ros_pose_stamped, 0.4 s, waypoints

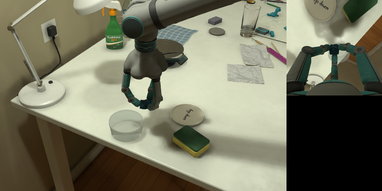R 708 84 106, -1 -1 -100, 0 100 -1, 31, tips 0 -25 179, 23 12 179, -21 14 180. Camera 364 722 660, 39 -70 -59, -88 -48 0
pose: {position: {x: 0.7078, y: 0.0843, z: 0.1062}, orientation: {x: -0.001, y: -1.000, z: 0.003, w: 0.003}}
gripper: {position: 0.0312}
thumb: {thumb_x: 0.0000, thumb_y: -0.0253, thumb_z: 0.1788}
index: {index_x: 0.0228, index_y: 0.0120, index_z: 0.1789}
middle: {middle_x: -0.0211, middle_y: 0.0137, middle_z: 0.1797}

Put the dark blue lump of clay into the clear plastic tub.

pose: {position: {x: 0.7501, y: 0.1368, z: 0.1059}, orientation: {x: 0.000, y: -1.000, z: 0.000, w: 0.000}}
gripper: {position: 0.0160}
thumb: {thumb_x: 0.0000, thumb_y: -0.0159, thumb_z: 0.1746}
index: {index_x: 0.0113, index_y: 0.0059, index_z: 0.1729}
middle: {middle_x: -0.0090, middle_y: 0.0054, middle_z: 0.1723}
